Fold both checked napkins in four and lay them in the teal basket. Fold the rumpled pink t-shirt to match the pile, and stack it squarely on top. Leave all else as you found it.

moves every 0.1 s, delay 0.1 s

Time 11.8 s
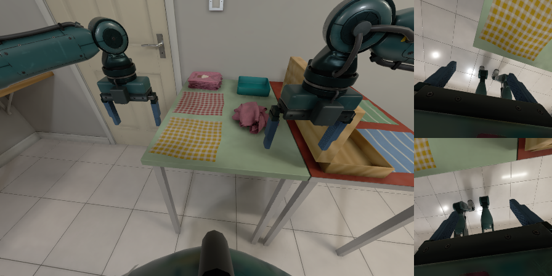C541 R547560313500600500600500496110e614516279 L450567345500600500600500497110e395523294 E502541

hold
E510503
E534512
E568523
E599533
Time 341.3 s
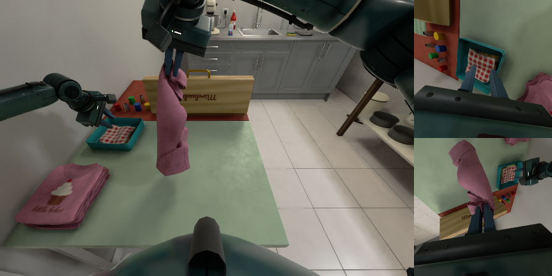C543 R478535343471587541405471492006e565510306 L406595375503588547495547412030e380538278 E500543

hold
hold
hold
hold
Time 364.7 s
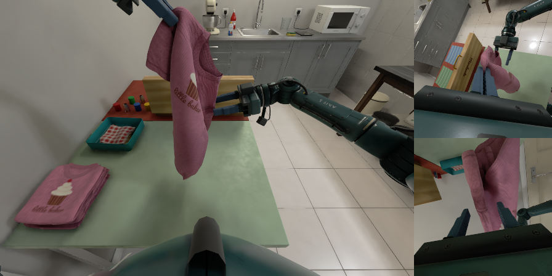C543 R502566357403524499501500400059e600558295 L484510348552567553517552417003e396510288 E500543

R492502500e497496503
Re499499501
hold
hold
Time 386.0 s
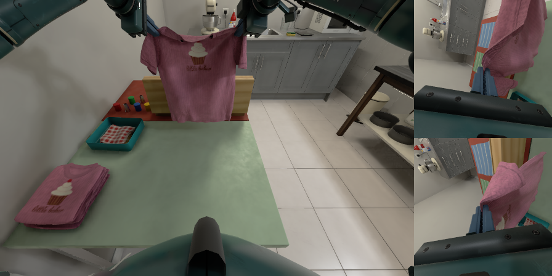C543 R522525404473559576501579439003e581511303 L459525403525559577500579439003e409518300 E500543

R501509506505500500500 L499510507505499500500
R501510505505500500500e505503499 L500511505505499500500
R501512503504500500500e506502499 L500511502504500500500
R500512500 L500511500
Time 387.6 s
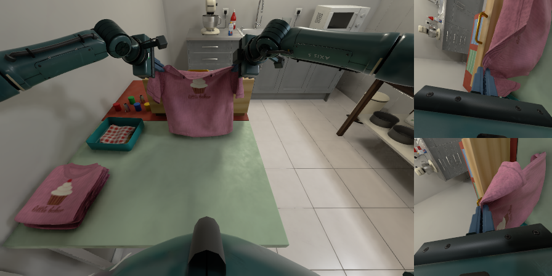C543 R522553398474559577501580440003e590520302 L459553398524559577500580440003e399529296 E500543

R500521477496501500500 L500521476496500501500
R500521475496500499500 L500521475496500501500
R500522473496500499500 L500522474496499500500
R500521472496500500500 L500522473496499500500
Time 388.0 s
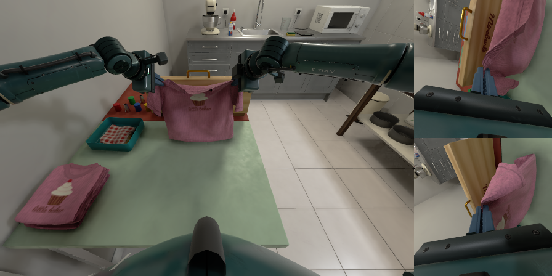C543 R523562389475563573501576435003e594521300 L459562388523563574500576435003e394532293 E500543

R501521472496501500500 L500521472495500500500
R500521472496501499500 L500520472495500501500
R500521472495500499500 L500521472496500501500e492502492
R500520474495500500500e507503496 L500521473496500500500
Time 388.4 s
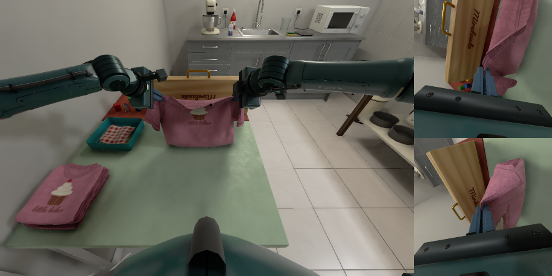C543 R523572377476567570501572431003e599523297 L459571376523568570501572430003e389535289 E500543

R501520474496501500500e505502497 L500520474496499500500
R499519475496500499500 L501520475496499500500
R500520475496500499500 L500520476496500501500
R500520476496500500500 L500519476496500501500
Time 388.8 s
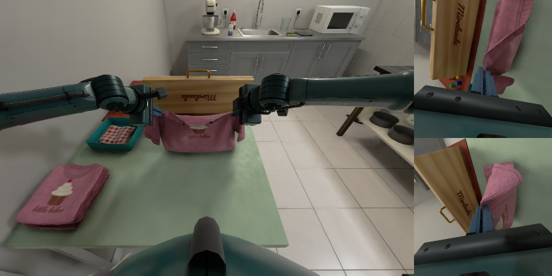C543 R523580366477572566501568427003e602525296 L459580365522571567501568427003e386536285 E500543

R500520475497500500500 L500519475496500500500
R500519475497500500500 L501519474497500500500
R500519474496501500500 L500519474497500500500
R500519474496500500500 L500519475496500500500
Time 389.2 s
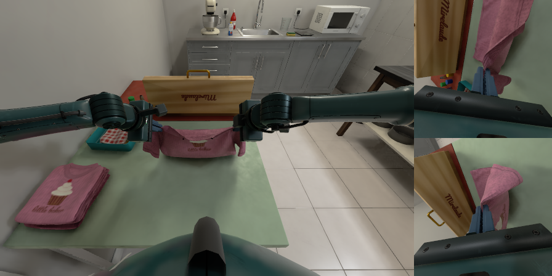C543 R523589355477575562501564423003e605529294 L460588354521575563501564423003e383539282 E500543

R500519474497500499500e502506499 L500520475496500500500
R500518475497500499500e502506499 L501519475497500501500
R500518476496500500500e502506499 L501518474496500500500
R501517476496500500500 L500517475496500500500
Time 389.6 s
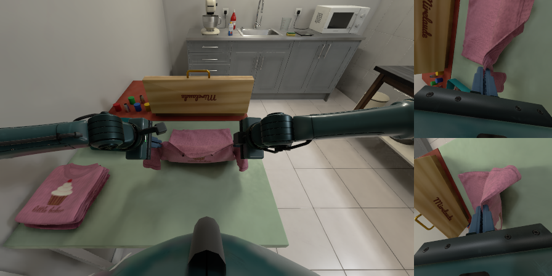C543 R523596344478578559501561420003e606532294 L460597343521578559501561420003e381542279 E500543

R500516476497500500500 L500517476497500500500
R500517476497500500500 L500517476497500501500
R500516477496501500500 L500515477496500500500
R500515478496501499500 L500515478496499500500
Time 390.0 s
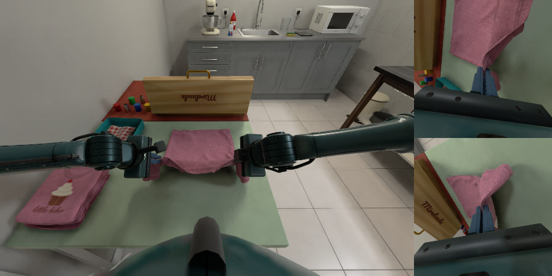C543 R524604334478580555501557418003e607536293 L460604333521580556501557418003e379545276 E500543

R500514479497500499500 L500514479496499500500
R500513480497500500500 L500513480
R500513481e500508500 L500513481498500500500
R500513481498500500500e499507501 L500513482498500500500e499504497
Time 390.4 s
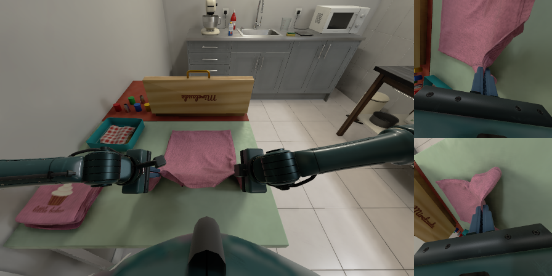C543 R524610325479583551501553415003e607540293 L460610324520583552501553415003e378548274 E500543

R500512482e499506501 L500512482498500500500
R500511482498500500500e499508500 L501511482
R500511482498500500500 L500512482498500501500
R500510483498500500500 L500510483498500500500
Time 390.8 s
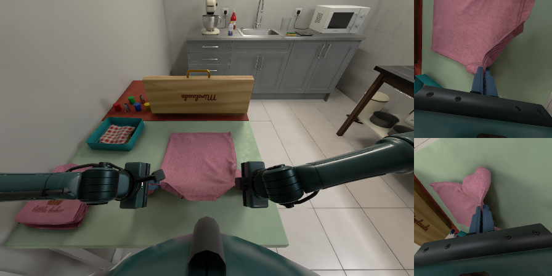C543 R524615317479584549501551414003e607543293 L460615316520584550501551414003e377550273 E500543

R500511484 L500510484498500500500
R500510485498500500500 L500510484498500500500
R500509485 L500510485498500500500
R500508485498500500500 L501508485498500500500
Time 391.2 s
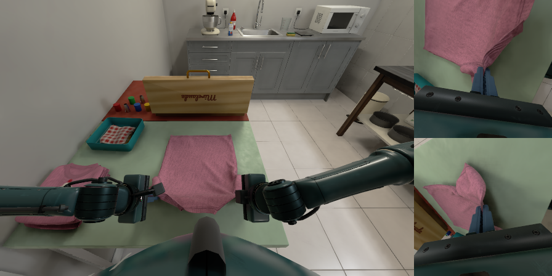C543 R524619310479585548501549413003e607547293 L460619309520585548501549413003e377553271 E500543

R499507486 L501507486
R500505492 L500504492
hold
R500500500499500500500 L500500500
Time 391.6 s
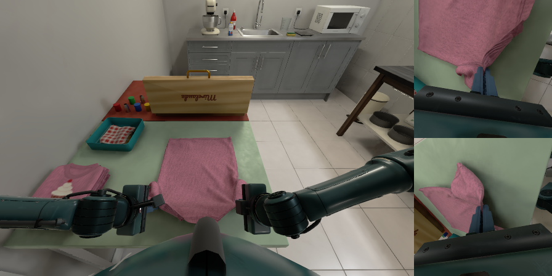C543 R524622305479586546501547412003e606551293 L460622304520586546501547412003e377555270 E500543

hold
hold
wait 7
R501505499 L500505499499500500500
R501510499499500500500 L500510499
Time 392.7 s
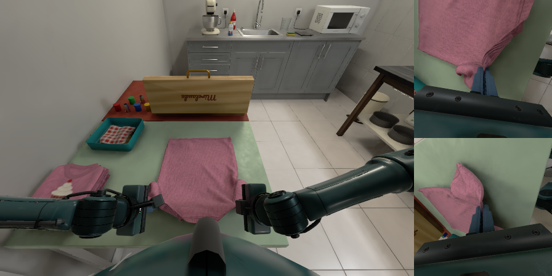C543 R524622305479586546501547412003e606551293 L460622304520586546501547412003e377555270 E500543

R501512498e499503501 L500512498499500500500
R500511498499500500500 L500511498498500500500
R500511499499500500500 L499511498
R500511499498500500500 L499511499499500500500
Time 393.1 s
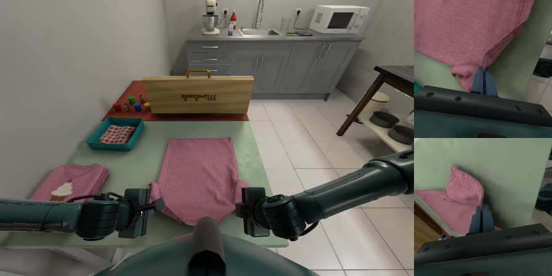C543 R524627304479587545501546411003e606552293 L460627303520587545501546411003e377556270 E500543

R500511499 L500511498499500500500
R500510498499500500510 L500511498498500500510
R500506498499500500507 L499507499499500500507
R500502498500500500513 L499502499500500500512
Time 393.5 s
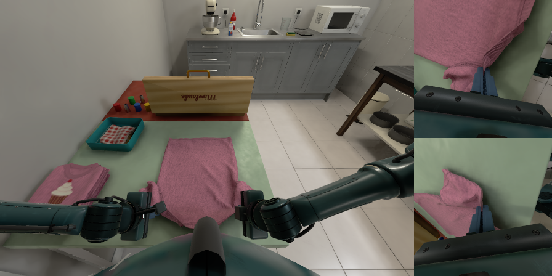C543 R524631304479588543501544410006e605555292 L460631303520588543501544410007e378558270 E500543

R500499498 L500499498
R501498497500500500515 L500498497500500500516
R501498498 L500498497
R500498497499500500500 L499497497499500500500
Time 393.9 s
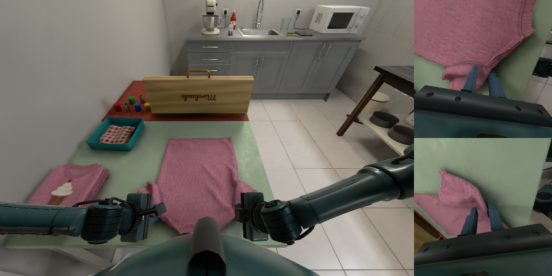C543 R524631303479588543501544410028e605555292 L460631302520588543501544410028e378559270 E500543

R500496496496500499500 L499496496496500501500
R500493496494500498504 L499494496494500502504
R500490495492501498500 L500491495492499502500
R501489493492501498500 L500488493492499502500e502488509
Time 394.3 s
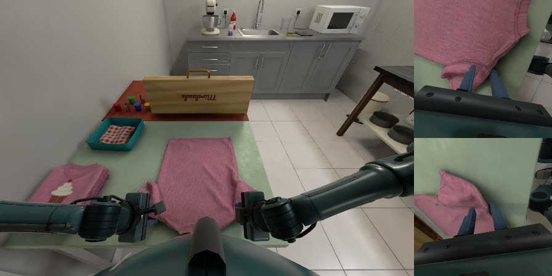C543 R524630301480590539501540408032e605553293 L459630300519590539501540408032e378557270 E500543

R500486493492500498500 L500485493492499502500e503487509
R500485493491500498504 L500485494491499502503
R500485495491501498500 L500485495491500502500
R501486497492502498500 L500486497492499502500
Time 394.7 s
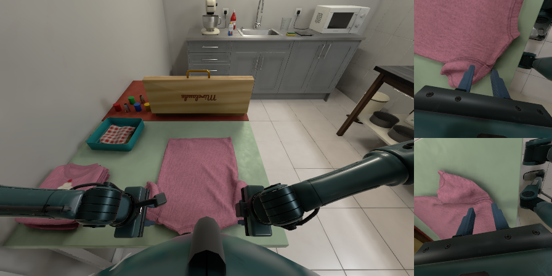C543 R525624298483595527502528404036e605547294 L459624298516595528501528404036e378552273 E500543

R502487499494504498500e499486503 L499487499494496501500
R503487501496507499500e501488501 L497487502496493500500
R505487504498508500500e505491497 L495487504498491500500
R508487506498509501500e507490494 L495487506498491500503
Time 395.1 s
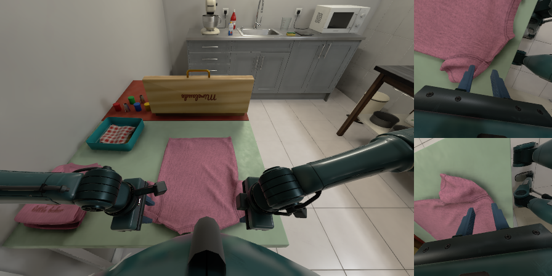C543 R526618298487597520496519402036e605542295 L459618297513597520506519402035e379549275 E500543

R510488508498509501500e510491492 L494488507498491500500
R511487510497509500500 L492487510498491499500
R513487512497509500500 L490487512497491499500
R515487513498509500503 L488487514497491500500
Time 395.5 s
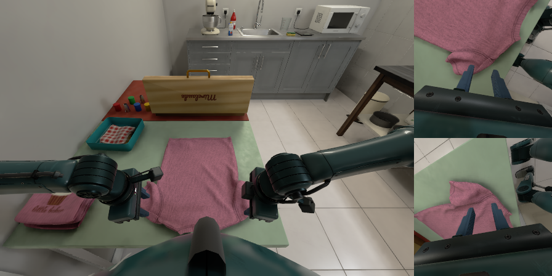C543 R529612301489598518483516403036e608538292 L456613300511598518519516403038e377546274 E500543

R517487515498509500500 L488487515498491500500
R518487517498509500500 L487487517498491500500
R520488519498509500500 L485487518498491500500
R521487521498509500500 L484487521498491500500
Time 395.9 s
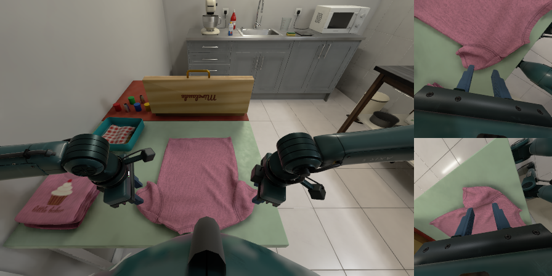C543 R536607307491598516470513405039e614535287 L451607306509598516532512406038e376543271 E500543

R522487522497509500500 L484487522497491500500
R523487524497509500500 L483487524497491500500
R524487525498508501500 L482487525498491500500
R524487525498508501500 L483487525498492499500
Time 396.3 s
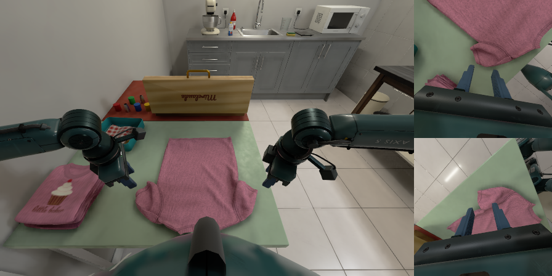C543 R545601317492599513458509410039e618533281 L444601316507599513544509411038e375540270 E500543

R516492516 L489491516499495500500
R505497506499502499500 L496497506500498500500
hold
hold
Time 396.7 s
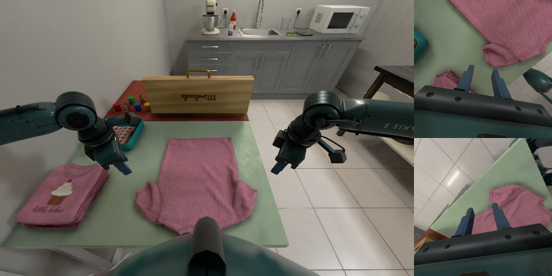C543 R552598324493599512451507413039e620532279 L439598323507599512551507414038e375539271 E500543

R490501497502493499500e495496506 L502501512502495499500
R480501495504486498500 L503502524503490498500
R474500495504482498500 L504502529504489498500
R474500494504482498500 L504503529504489498497
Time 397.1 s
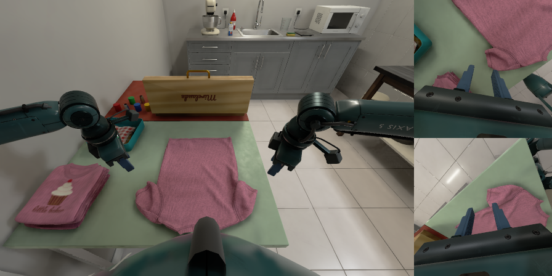C543 R548598323493599514459510409039e618531281 L440598327507599515557508418038e376540273 E500543

R475500494504482498500 L504503527505489497500e508498512
R476501494504483498500 L504503526505488497500e507498510
R475501495504483498500 L504503526505488497500e508501511
R475501495504482498500 L504505526504488497500
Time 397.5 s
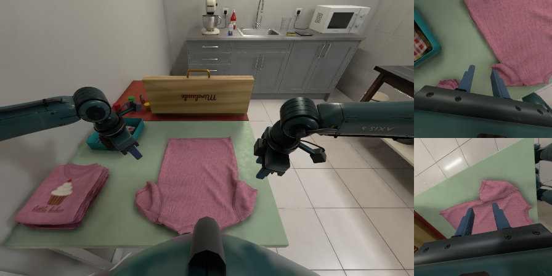C543 R537598320492598517485516402039e612530288 L441599339508597522570511430035e380539278 E500543

R475501495503482498500 L503505525504489498500
R475500495503483498500e482495515 L505504523505489498497
R475501495504483498500e480495515 L505505522505488497500
R475501495504483498500 L504506521505488497500
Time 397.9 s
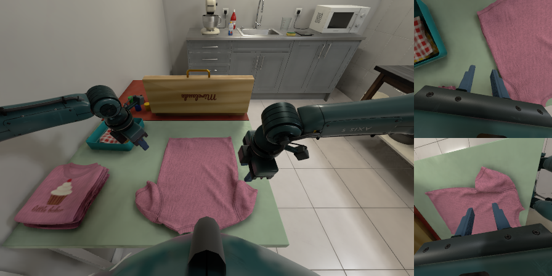C543 R526598318491598520511521403039e605529294 L443601350507595529582512443033e384541283 E500543

R476502495504483498500 L504506520504489497500
R476501496504482498500 L505505519504489498500
R475501496504482498500 L505506518505488498500
R475502497504483498500 L505507516505489497497
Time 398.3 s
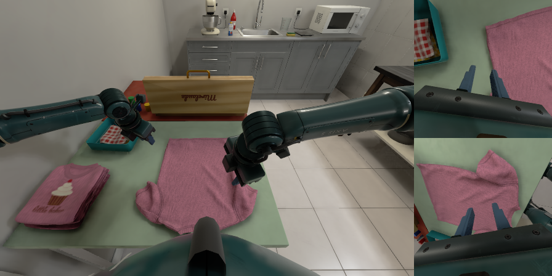C543 R516599316488597523536526410039e596529300 L445604358505593536590511459032e388543287 E500543

R475502496503483498500 L504507515503491497500
R476502496503483498500 L505507515502493498500
R476501497504483498500 L505508514502494498500
R476502497504482498500 L505508514502495498500
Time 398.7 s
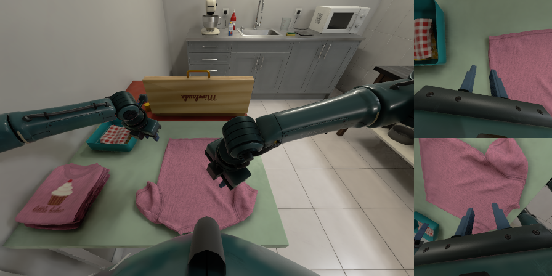C543 R506600314485596525558529424039e587529305 L447607365503591541596510473029e392546291 E500543

R475502497505483497500e475496508 L505509514502495498500
R475503497505483496500e471494507 L506510513502495498500
R475503497506483496500e471496506 L505511512502495498500
R476504497506483495500 L505511512502495498500
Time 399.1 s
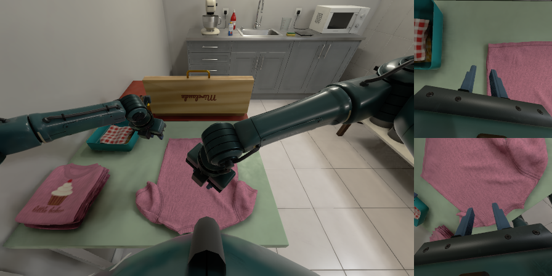C543 R495601313483595527577530444039e576527308 L450611371502590544598507480029e396548294 E500543

R476505497506484495500 L506511512502495498500
R475506497506484496500 L506513511502494498500
R475507497506484496500 L506513511502494498500
R476508498506483495500 L506513509502495498500
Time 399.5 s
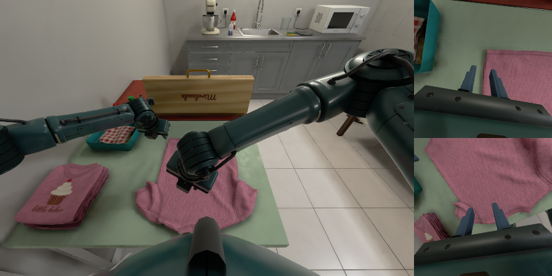C543 R485603311483593531590528467039e564526310 L452615376501589546599505488029e401552296 E500543

R476509498505483495500 L506514508502495498500
R475509497505483496500 L506514508502495498500
R476510497506484496500 L506515507501495498500
R476510497506484495500 L506514506501495498500
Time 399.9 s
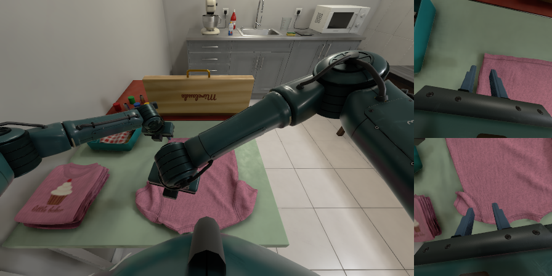C543 R474606310481592534597523492039e553527310 L454621380500587549600502496029e405556298 E500543

R475510498506483495500 L504509503
R475511498506483495500 L502503501501499499500
R476512498506483495500
R476512498506483496500
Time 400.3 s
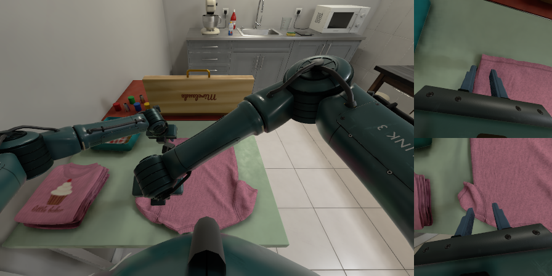C543 R464611309479590538597515518039e541529309 L456625381500587550600500501029e408558299 E500543

R476512498506484496500
R476512499506484496500e481511495
R476513499506483495500e482518495
R478513499505484495500e486521496
